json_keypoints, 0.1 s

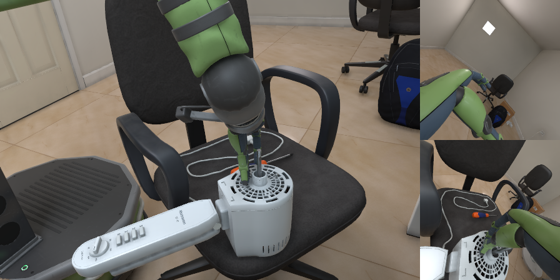R 34 -755 593, 0 -8 -100, 96 28 -2, 24, tips 23 34 147, 23 52 144, 6 95 143. L 532 -87 1014, 38 -88 -27, -92 -36 -12, 118, tips 15 27 141, 23 -110 144, 6 -110 144. Camera -432 -980 987, 72 47 -52, 50 -86 -10
{"right": {"points": [33.9, -745.5, 713.0, 12.4, -761.0, 593.9, 54.6, -748.5, 592.8], "thumb": [22.9, 34.1, 146.8], "index": [22.7, 51.5, 143.7], "middle": [6.0, 94.7, 143.4]}, "left": {"points": [486.6, 19.3, 1046.7, 468.6, -111.8, 1006.1, 596.2, -61.7, 1022.3], "thumb": [15.1, 27.5, 140.9], "index": [23.2, -110.2, 143.8], "middle": [6.1, -110.3, 143.7]}}

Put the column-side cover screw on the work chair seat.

{"right": {"points": [49.0, -729.8, 729.9, 27.9, -744.8, 610.9, 67.9, -731.9, 609.6], "thumb": [22.9, 35.1, 146.7], "index": [22.4, 50.1, 143.1], "middle": [5.9, 94.5, 143.7]}, "left": {"points": [486.7, 19.4, 1046.7, 468.6, -111.7, 1006.2, 596.3, -61.6, 1022.3]}}
